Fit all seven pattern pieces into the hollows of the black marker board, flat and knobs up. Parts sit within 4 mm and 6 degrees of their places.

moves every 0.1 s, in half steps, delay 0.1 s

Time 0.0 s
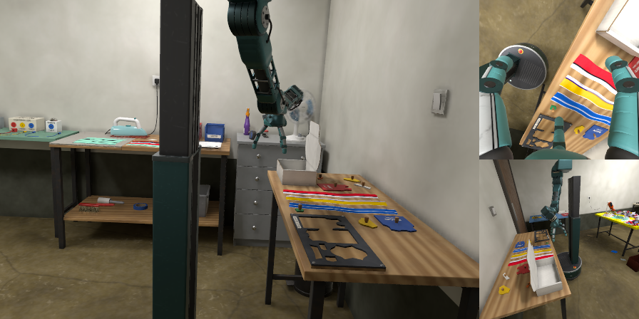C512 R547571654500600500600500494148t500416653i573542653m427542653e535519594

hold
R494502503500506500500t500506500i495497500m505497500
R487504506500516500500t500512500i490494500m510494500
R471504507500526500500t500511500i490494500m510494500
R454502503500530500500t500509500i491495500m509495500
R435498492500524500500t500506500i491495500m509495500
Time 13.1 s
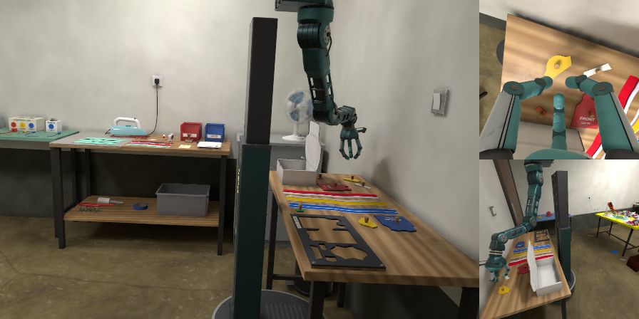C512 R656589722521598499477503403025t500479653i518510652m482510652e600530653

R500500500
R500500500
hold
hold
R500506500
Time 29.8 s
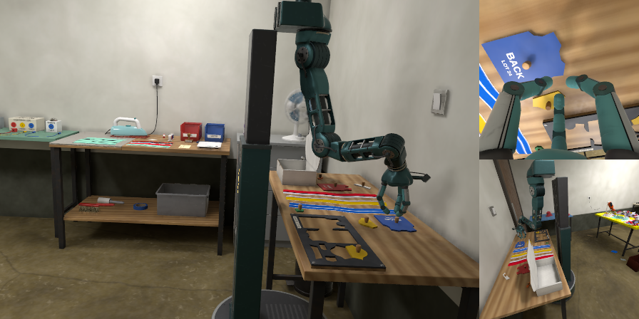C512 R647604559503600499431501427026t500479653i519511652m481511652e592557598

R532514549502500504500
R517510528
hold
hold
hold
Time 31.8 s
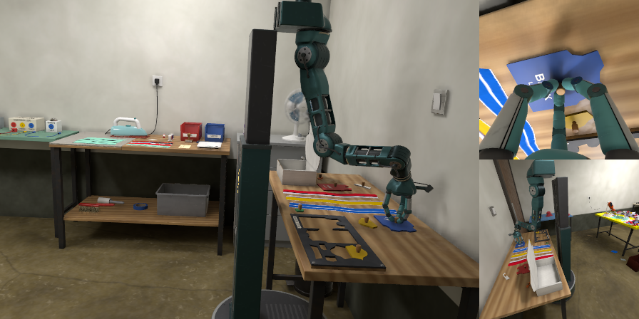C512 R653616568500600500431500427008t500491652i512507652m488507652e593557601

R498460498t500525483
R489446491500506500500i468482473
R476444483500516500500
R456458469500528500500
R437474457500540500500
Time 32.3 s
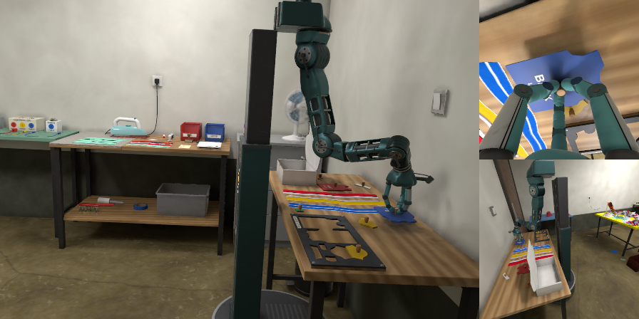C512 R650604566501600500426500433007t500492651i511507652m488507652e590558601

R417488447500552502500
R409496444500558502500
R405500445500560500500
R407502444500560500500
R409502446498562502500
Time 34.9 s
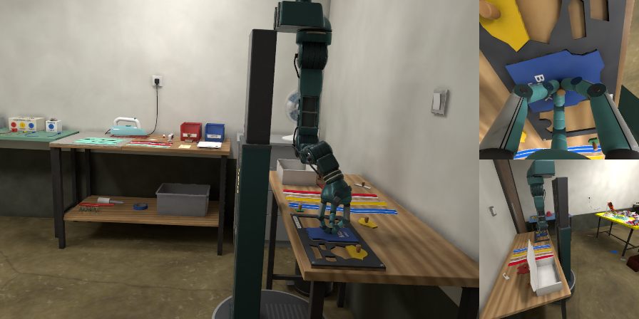C512 R583613528499600502428498569007t500492651i511507652m488507652e573560605

R500508500i467483472m533483472
R500506500i467483473m533483472
Ri467483472m533483472
Ri467483472m533483472
Ri467483472m533483472
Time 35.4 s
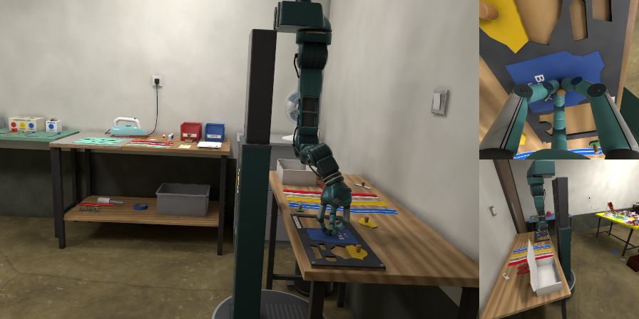C512 R583614528499600501428498569008t500491651i512507652m488507652e573560605

Rt500518489i474487481m527487481
R500502500t500506497i490495495m510495495
Rt500499500i500500501m499500500
R500502500t500499500i501500500
Rt500498500i501501500m499501500
Rt500498499i501501499m499501499
Rt500492500i505503500m496502500
Rt500491501i506504500m494503500
Ri505503500
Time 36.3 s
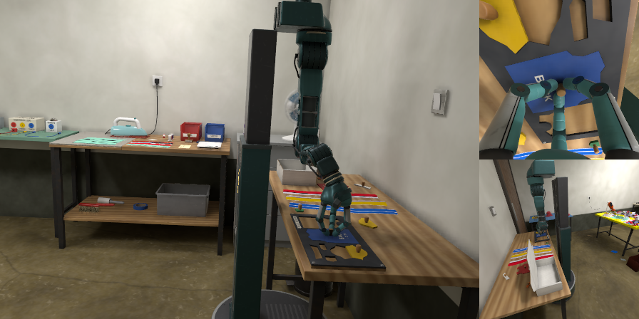C512 R583615528499600501428498569018t500485651i516509652m484509652e573560605

R500496500i501501500m499501500
R500484500t500497500
R502468502t500499500
R513456509500496500500
R527456521500490500500
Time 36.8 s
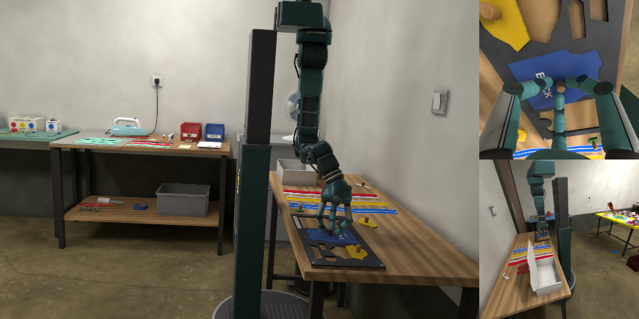C512 R584610528499600501428498569026t500479652i518511652m482510652e573560605

R547466541500482500500
R567478559500472500500
R583492575500464498500
R590498584500458498500
R593502590502454498500
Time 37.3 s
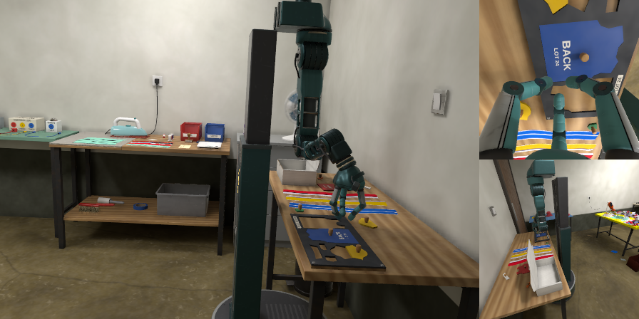C512 R600604542499600500414499550025t500479652i518510652m482510652e574561615

R593504588502452498500
R584510581500454498500
R570512568500460496500
R553514554500470496500
R535512538502478498500
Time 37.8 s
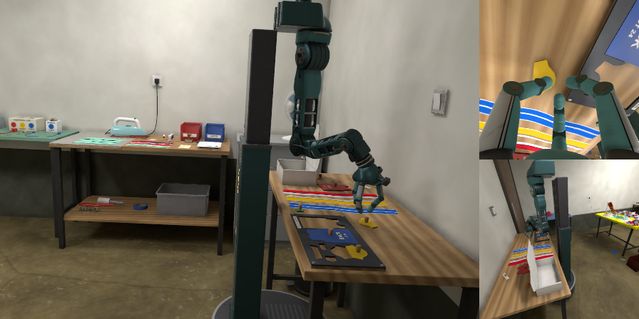C512 R621605563500600499401500513025t500479652i518510652m482510652e572561622

R518508518
R507502505
hold
hold
R500520498
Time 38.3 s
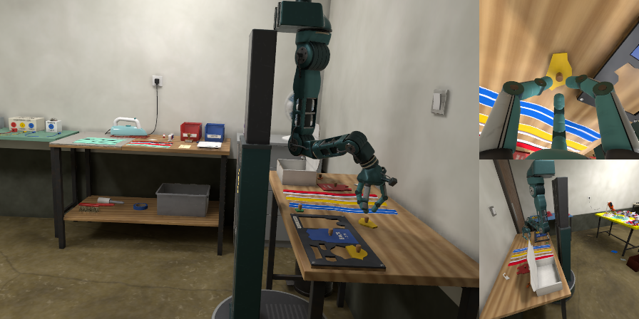C512 R625607566500600500400500506025t500479652i518510652m482510652e571561622

R500538498
R500540498
R500532500t500503500i498499500m501499500
R500522500t500505500i496498500m503498500
R500512500
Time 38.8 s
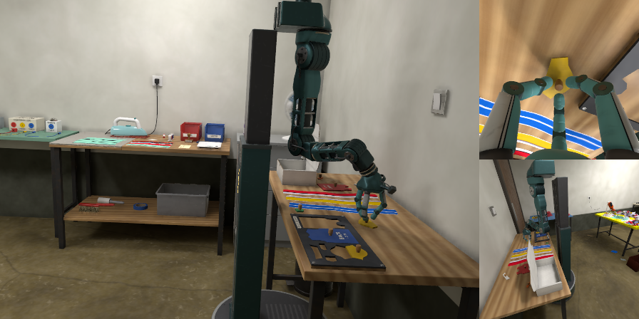C512 R625615566500600500400500506024t500481652i517510652m482510652e571561622

R500504500t500505500i496498500m504498500
Rt500505500i496498500m504498500
Rt500505500i496498500
Rt500505500i496498500m504498500
Rt500504498i495497497m505497497
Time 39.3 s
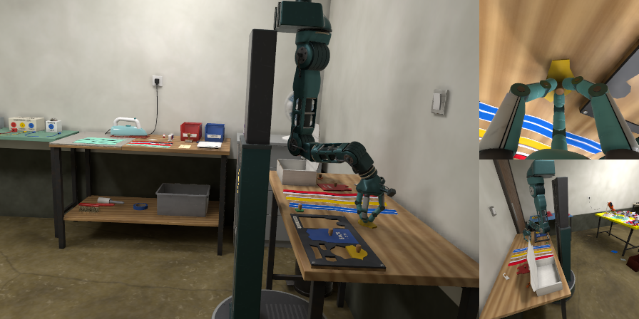C512 R625616566500600500400500506012t500487653i513507653m487508652e571561622

Rt500514491i482489488m519489488
R500498500t500524484i471483476m529483477
R500480500t500526482i468482473m532482473
R500460498
R494446485t500524484m531482474
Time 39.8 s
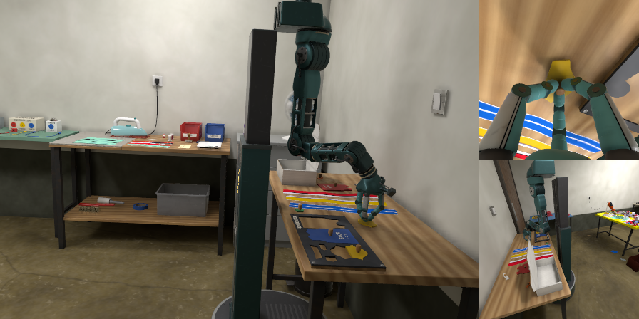C512 R625613566500600500400500506007t500490651i511506651m488507651e571561622

R486444467500504500500
R473458443500508500500
R458476420500510500500
R446490402500510502500
R437496391500508502500
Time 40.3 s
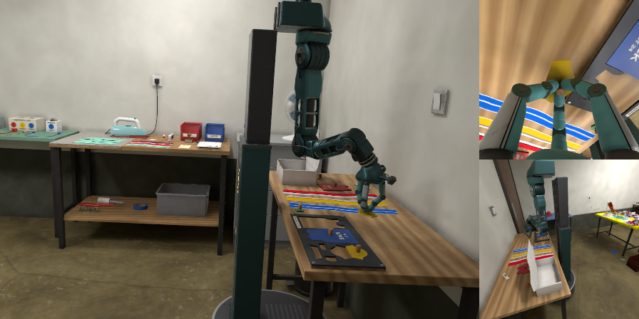C512 R618603552501600500401501512007t500490651i511506651m488507651e576561612

R430500387500506500500
R430500387500504500500
R429500390498504500500
R429500392
R432500397
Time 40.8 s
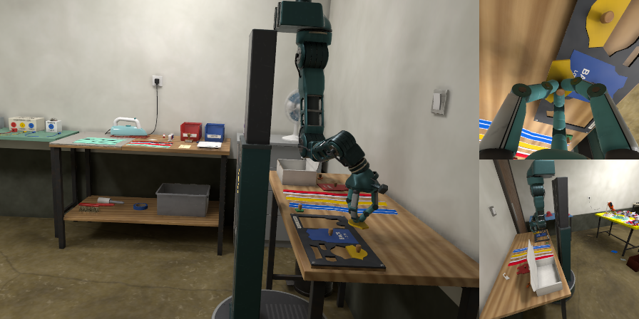C512 R599603523501600500401501517007t500490651i511506651m488507651e575556588

R436498405
R443502422
R453508439
R467520460
R481528476
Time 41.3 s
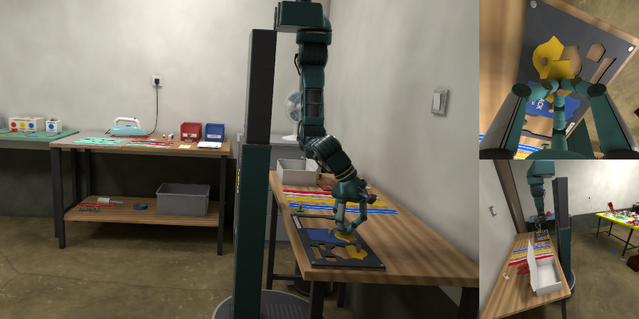C512 R584604502501600500401501517007t500490651i511506651m488507651e570546570

R491534489
R498534496
R500522500
hold
hold
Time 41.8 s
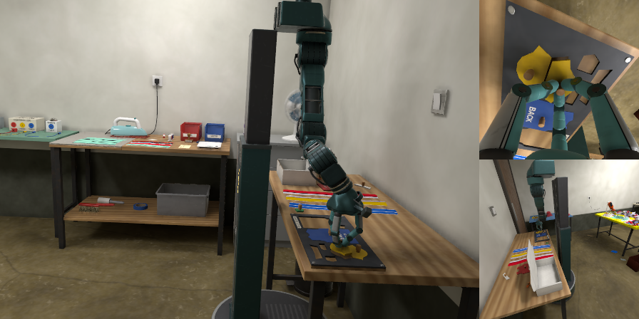C512 R583611499501600500401501517007t500490651i511506651m488507651e570545568

hold
R502506500500500502500
R504512500502498504500
R504512500
R502510500t500523485i468483474m532483474
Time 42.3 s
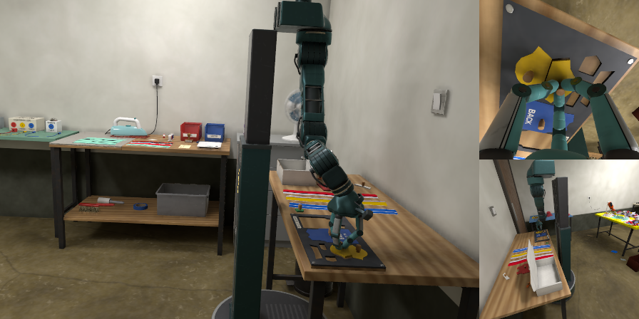C512 R583613499499600501401499516007t500490651i511506651m488507651e570544567

R500510500i468483474m532483474
R500508500i468483474m532483474
R500504500i468483474m532483474
Ri468483474m532483474
Ri468483474m532483474
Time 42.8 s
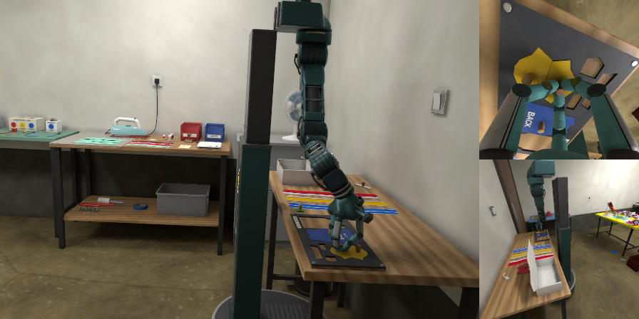C512 R583614499499600501401499516009t500490651i511507651m488507651e570544566

Ri468483474m532483474
Rt500518489i475487482m525487482
Rt500506497i491495495m509495495
R500502500t500499500i501500500m499500500
Rt500499500
Rt500498500i501501500m499501500
Rt500498500i501501500m499501500
Rt500494500i504502500m496502500
Rt500493500i505503500m495503500
Rt500494501
